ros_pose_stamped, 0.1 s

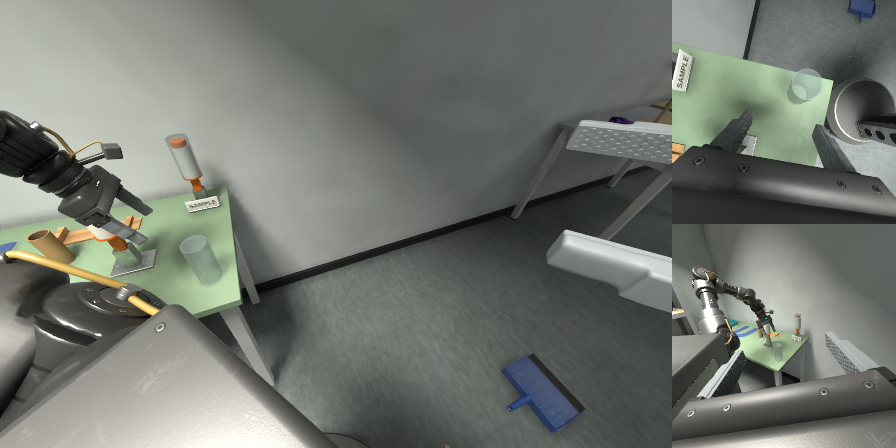R 315 -10 453, 2 100 -7, 99 0 17, 110. L 213 611 188, 35 -18 -92, -56 -83 -5, 83. Camera 119 47 536, 62 42 -66, 56 -83 0
right_pose: {position: {x: 0.3153, y: -0.0098, z: 0.4528}, orientation: {x: -0.476, y: -0.556, z: -0.525, w: 0.435}}
right_gripper: {position: 0.1100}
left_pose: {position: {x: 0.2129, y: 0.6113, z: 0.1881}, orientation: {x: 0.936, y: -0.290, z: 0.197, w: 0.034}}
left_gripper: {position: 0.0830}

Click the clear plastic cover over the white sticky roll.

right_pose: {position: {x: 0.3158, y: -0.0102, z: 0.4526}, orientation: {x: -0.476, y: -0.555, z: -0.525, w: 0.435}}
left_pose: {position: {x: 0.2232, y: 0.5791, z: 0.1675}, orientation: {x: 0.945, y: -0.223, z: 0.238, w: 0.041}}
